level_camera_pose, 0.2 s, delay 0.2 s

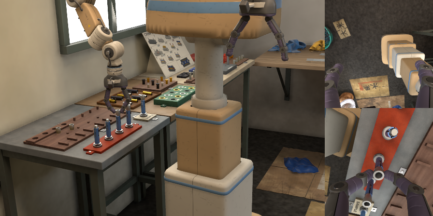R -194 543 1706, 1 100 2, -98 0 18, 16, tips 0 -17 146, 0 16 147. L 231 226 1147, 0 100 0, -84 0 54, 126, tips 0 75 146, 0 -74 147. Base. Camera 641, -1 30 95, 100 3 0
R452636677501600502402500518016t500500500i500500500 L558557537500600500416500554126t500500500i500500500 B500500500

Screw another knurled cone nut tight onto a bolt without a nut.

R452636677501600502401500517025t500496500i500504500
